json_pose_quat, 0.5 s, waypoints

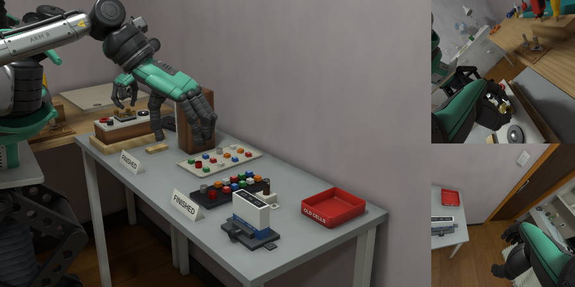R 261 -479 343, 1 -1 -100, 77 -63 1, 60, tips 15 9 124, 21 84 125, 4 84 125, -12 85 122, -27 87 109. L 437 390 129, 0 0 -100, 100 -1 0, 24, tips 15 -27 124, 24 -66 125, 6 -66 125, -10 -42 64, -21 -40 58. Base. Camera -43 -1186 645, 43 82 -39, 88 -47 -3
{"right": {"position": [0.261, -0.479, 0.343], "rotation": [0.008, 0.903, 0.429, 0.000], "gripper": 0.060, "thumb": [0.015, 0.009, 0.124], "index": [0.021, 0.084, 0.125], "middle": [0.004, 0.084, 0.125], "ring": [-0.012, 0.085, 0.122], "little": [-0.027, 0.087, 0.109]}, "left": {"position": [0.437, 0.390, 0.129], "rotation": [0.001, -0.709, -0.705, 0.002], "gripper": 0.024, "thumb": [0.015, -0.027, 0.124], "index": [0.024, -0.066, 0.125], "middle": [0.006, -0.066, 0.125], "ring": [-0.010, -0.042, 0.064], "little": [-0.021, -0.040, 0.058]}, "base": [0.000, 0.000, 0.000]}

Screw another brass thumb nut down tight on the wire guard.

{"right": {"index": [0.021, 0.085, 0.126], "middle": [0.004, 0.085, 0.125]}, "left": {"position": [0.425, 0.389, 0.130], "rotation": [0.001, -0.616, -0.788, 0.002], "index": [0.024, -0.067, 0.125], "middle": [0.006, -0.067, 0.125], "ring": [-0.010, -0.041, 0.065], "little": [-0.021, -0.039, 0.059]}}
